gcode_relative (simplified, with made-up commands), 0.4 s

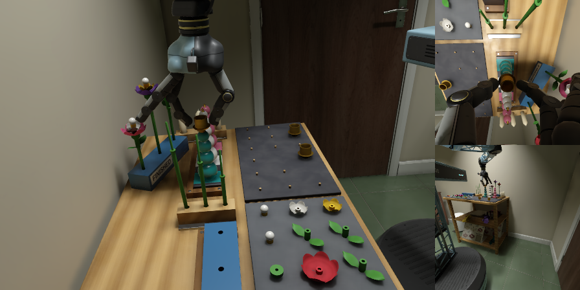R 154 800 984, 2 5 -100, 38 92 5, 36, tips 0 -30 176, 30 124 157, 0 29 178, -30 124 158. Base. Camera -502 951 1252, 86 -24 -46, -32 -94 -10

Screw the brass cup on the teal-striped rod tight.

G91 G1 X-0.3 Y-0.1 Z0.5 A0.0 B0.0 C0.2 S30.9
M100 (thumb) 0.0 3.8 0.2
M100 (middle) 0.0 -4.4 0.1
